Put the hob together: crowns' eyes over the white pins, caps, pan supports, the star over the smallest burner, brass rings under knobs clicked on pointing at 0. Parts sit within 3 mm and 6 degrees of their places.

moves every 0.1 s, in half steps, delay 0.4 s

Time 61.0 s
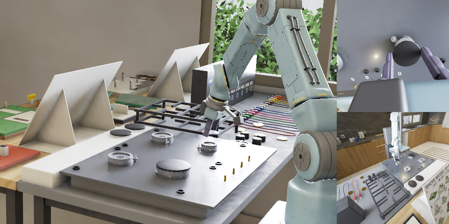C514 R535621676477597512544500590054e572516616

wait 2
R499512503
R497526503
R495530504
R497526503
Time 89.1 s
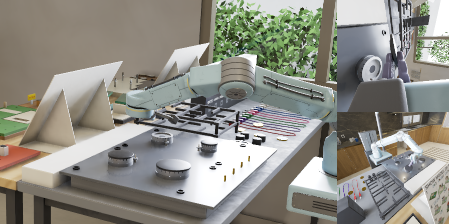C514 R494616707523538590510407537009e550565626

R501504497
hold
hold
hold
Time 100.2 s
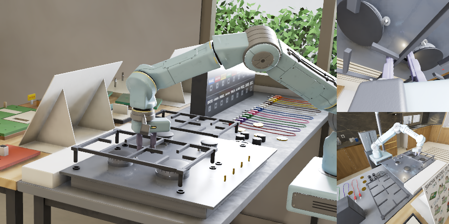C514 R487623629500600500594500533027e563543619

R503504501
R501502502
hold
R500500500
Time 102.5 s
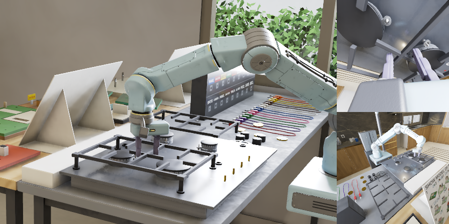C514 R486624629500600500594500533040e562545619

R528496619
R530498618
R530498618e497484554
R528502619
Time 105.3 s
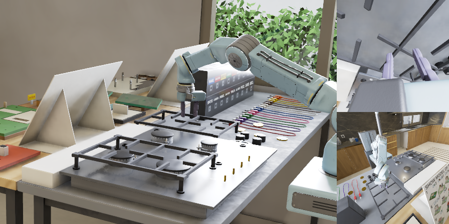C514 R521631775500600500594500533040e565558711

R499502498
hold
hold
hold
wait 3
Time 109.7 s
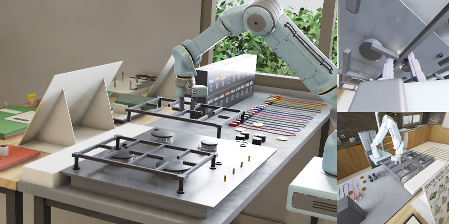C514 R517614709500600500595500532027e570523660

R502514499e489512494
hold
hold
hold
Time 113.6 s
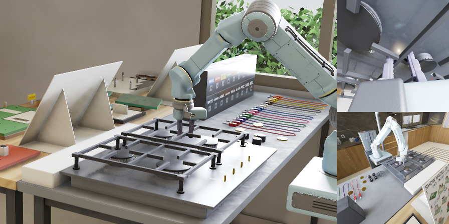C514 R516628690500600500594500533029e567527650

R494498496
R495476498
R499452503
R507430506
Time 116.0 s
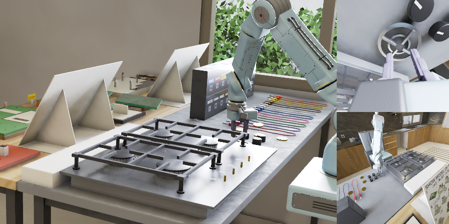C514 R566637734500600500594500535036e580521687

hold
R498500501
hold
hold
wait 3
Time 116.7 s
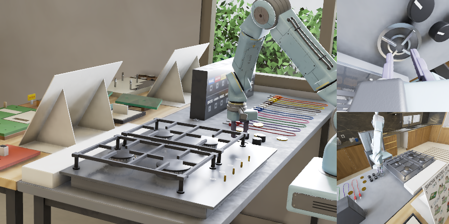C514 R565637734500600500594500535036e580521687

hold
R500516500
R501532497500502500500
R499536498
R500526500500500500465
R505514502
R508504503
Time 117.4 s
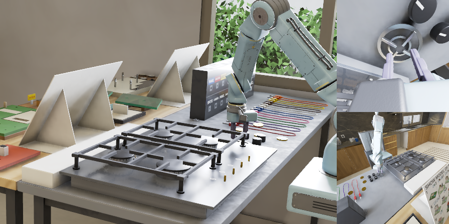C514 R565640734500600500594500534036e579522688

hold
hold
hold
hold
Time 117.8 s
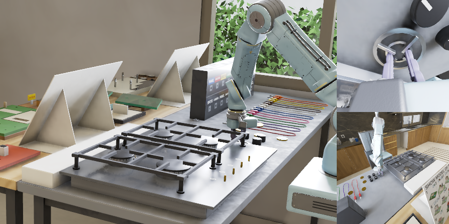C514 R566644734500600500594500534024e578525691

hold
R500476500
R497450495
R488424479
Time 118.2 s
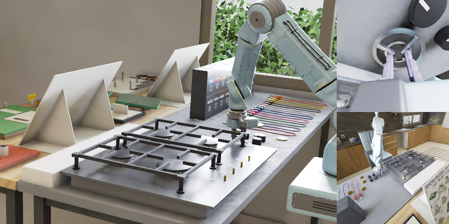C514 R566644734500600500594500534023e578525691

R477412464
R471400452
R467400443e537452417
R460412433500502500500
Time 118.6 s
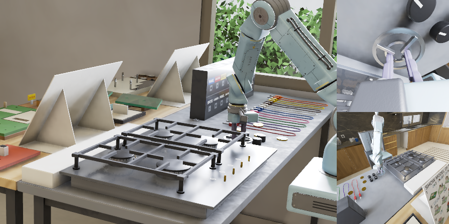C514 R566637733500600500594500534023e580522688

R453430422
R446460411
R440488402
R437508397
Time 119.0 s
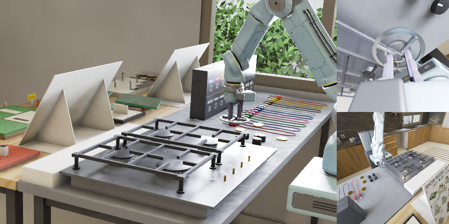C514 R559616722500600500594500534023e587511671

R440516398501500502500
R446524408
R456528423
R472530453e473520471
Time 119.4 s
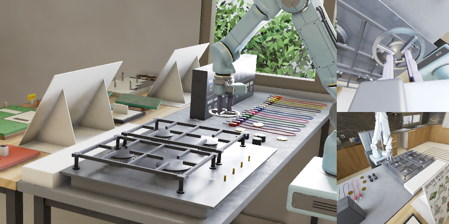C514 R547609701500600500594500533023e592507657

R485528476
R497518493
R500506500
hold
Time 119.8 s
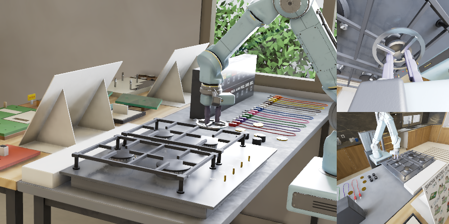C514 R537614683500600500594500533023e587510647

hold
hold
hold
hold
R502512499
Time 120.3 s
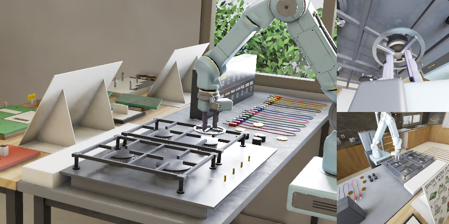C514 R536618681500600500594500533023e584512645

R503524501
R503526501
R503520501
R500512500
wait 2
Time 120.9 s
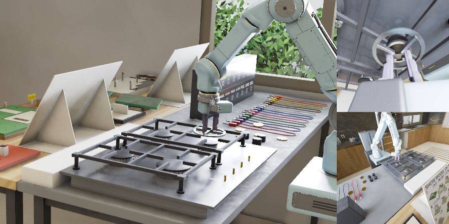C514 R536620681500600500594500533023e583513645

R500500500
hold
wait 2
R500500500500500500511
hold
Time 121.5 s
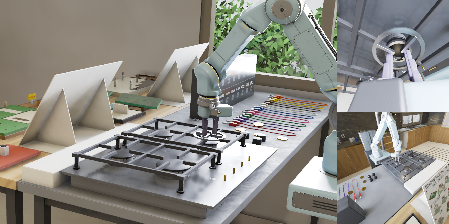C514 R536623681500600500594500533023e581514645

hold
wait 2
R497500499
R492496497
R496476500
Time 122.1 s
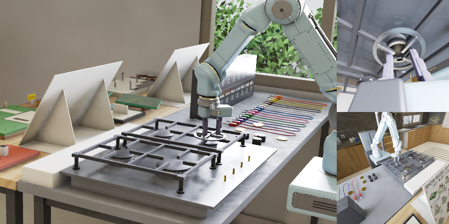C514 R536623681500600500594500533034e581514645

R503454507500500500503
R525456539500498500500
R545474578500494500504
R562486606500492500500
R569492611500490500503
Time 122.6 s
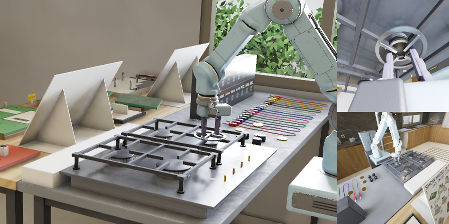C514 R535621681500600500594500533034e582513645

R567494612500490500500
R568496614499490498504
R566498610499490498500e505504564
R570500613500492500503
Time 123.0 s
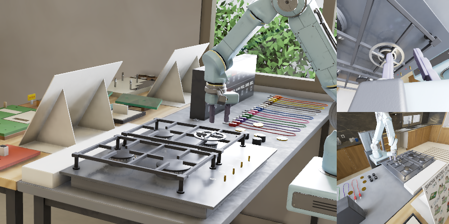C514 R544614696500600500593500537041e588509654

R567502612500492500500
R567506612500490500500
R563524608502492499500
R562544601502492499500
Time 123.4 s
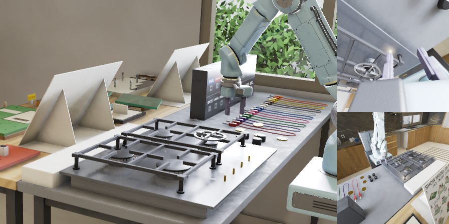C514 R559613720500600500590500544048e591508669

R560560598500492500500
R557570595500494500500
R551572587500494500500e497558589
R544566577500494500500
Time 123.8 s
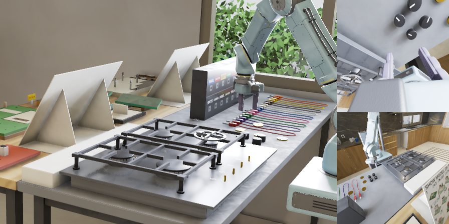C514 R573615745500600500587500550051e592512686

R531554552
R517544527
R504526509
hold
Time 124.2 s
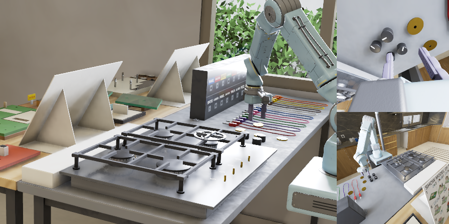C514 R585629766500600499584500554051e592523707

hold
hold
hold
hold
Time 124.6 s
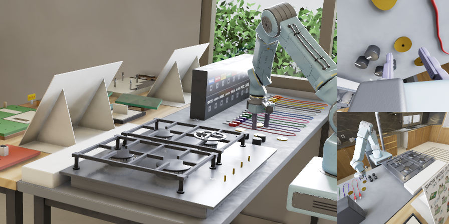C514 R590639773500600499583500556051e593530716

R500518500
R501536502
R501538502
R501526502500500500460
R503514501500498500460
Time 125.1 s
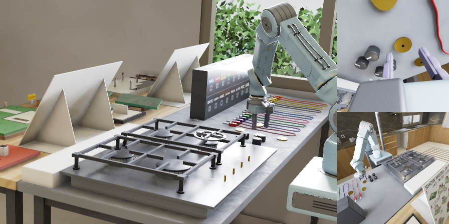C514 R590639773500600500583500556051e593530716

R503504503502498499460
R503500501502500499460
hold
hold
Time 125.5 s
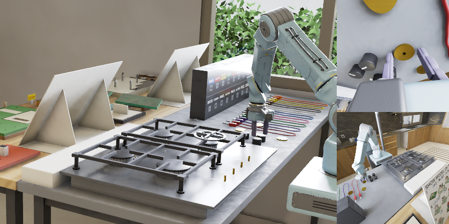C514 R590646774500600500583500556044e592534720

hold
hold
R497476495
R494452483
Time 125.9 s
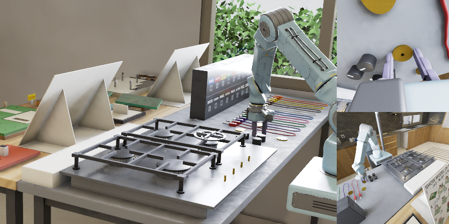C514 R590646774501600500583499556040e592535720

R486434456
R478430429
R472424411
R472424405498500501500
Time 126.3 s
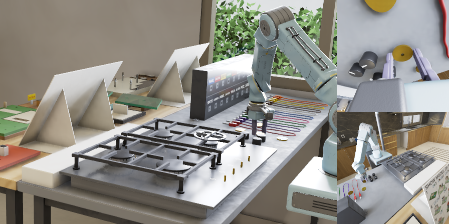C514 R590643773500600500583499556040e592533719

R469432400
R467442394
R463454387500500500500e516454402
R463468383
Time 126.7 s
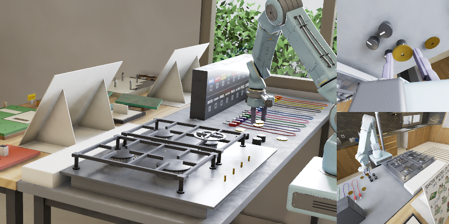C514 R585627757500600501583499556040e593520703

R463484381
R463492381
R461498377
R461500377
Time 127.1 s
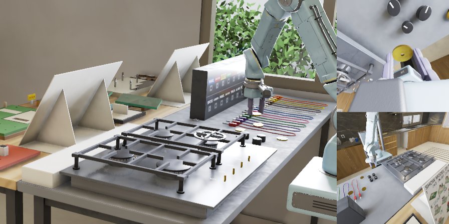C514 R578616733500600501583500556040e597507682

R463500381
R463500381
R462500379
R461500382
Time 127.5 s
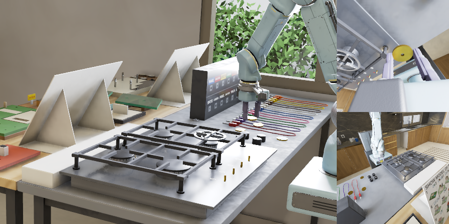C514 R570614707500600500583500556040e602502665

R463500381e504502441
R463500381
R462500379
R463500381
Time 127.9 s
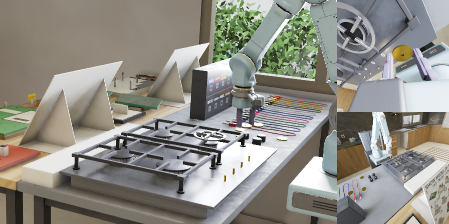C514 R562614680500600500583500556040e605500653

R460500380
R461500382
R463504381501500502500
R463508383
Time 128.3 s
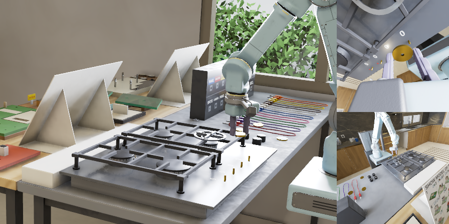C514 R554614653500600500583500556040e605501640

R465514391
R472520410
R481526440
R490528469e485522472
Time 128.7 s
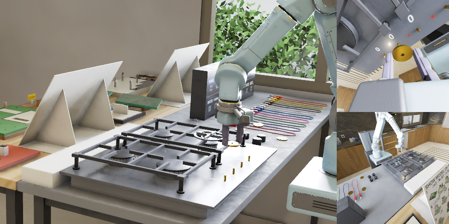C514 R546615627500600501583500556040e604505627

R496518491e491512486
Re497504497
hold
hold
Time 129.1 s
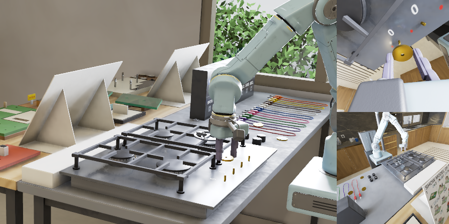C514 R541619610500600501583499556040e600511616

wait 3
R501520502
R503538503
R503540501
R502532499
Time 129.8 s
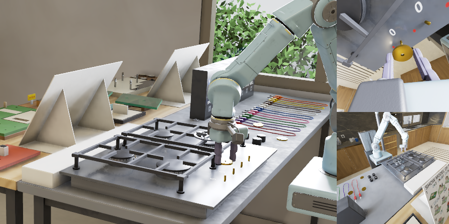C514 R541621609500600500583500556040e599513614

R502528499
R501524502
R501524502
R500524500
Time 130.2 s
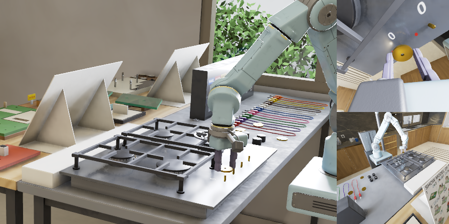C514 R541627609500600500583500556040e595515612

R500516500
hold
hold
R500500500
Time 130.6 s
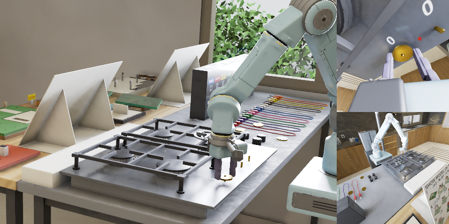C514 R542633609500600500583500556040e592518611

hold
hold
hold
R500500500500500500510
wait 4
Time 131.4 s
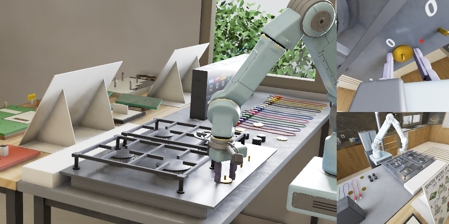C514 R542634609500600500583500556040e591519611

R497498497
R495488498
R497466503
R509448520
R524440553
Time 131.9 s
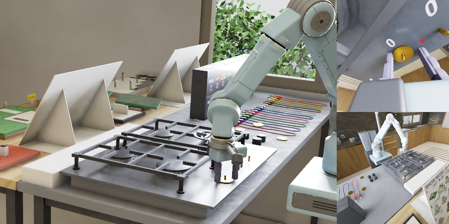C514 R542634609500600500583500556050e591519611

R536446583
R539460603
R540474616
R537488619
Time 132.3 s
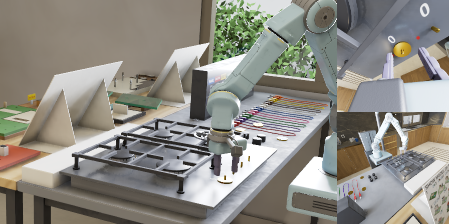C514 R542628611500600500583500556050e595515613

R536496622
R534500621
R534500621
R537502624
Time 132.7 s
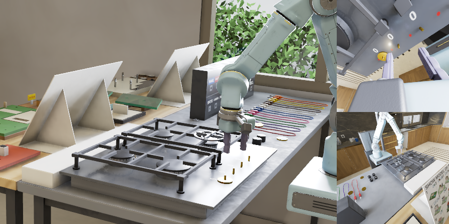C514 R550619632500600500583500556050e602505628

R538500621
R543500617499500498500e497498552
R548500614
R555500614
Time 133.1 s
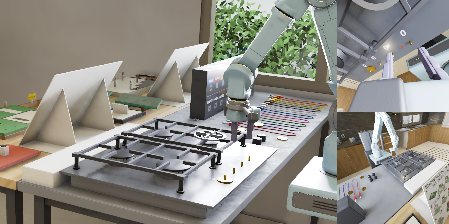C514 R557618659500600500583500556050e603502642

R560500611
R563500608
R566500606502500499503
R569500607
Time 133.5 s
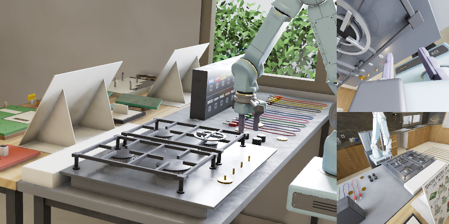C514 R566618685500600500583500556050e603501655

R566502606500500500500
R566504606
R566510604
R564522605
